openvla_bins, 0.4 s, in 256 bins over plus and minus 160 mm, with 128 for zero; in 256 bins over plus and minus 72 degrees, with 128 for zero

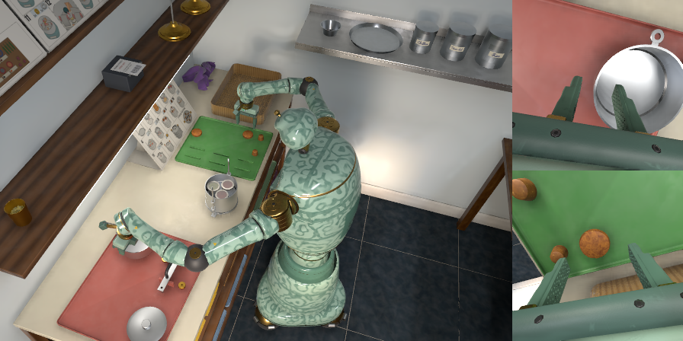R -50 -234 2145, -4 66 75, -93 -29 21, 76. L -506 296 1661, -26 58 77, 34 -69 64, 40. Base. Camera 1556, 4 -66 -75

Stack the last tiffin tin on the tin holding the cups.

128 128 128 128 128 128 177 127 144 146 128 127 127 79 128 128 128
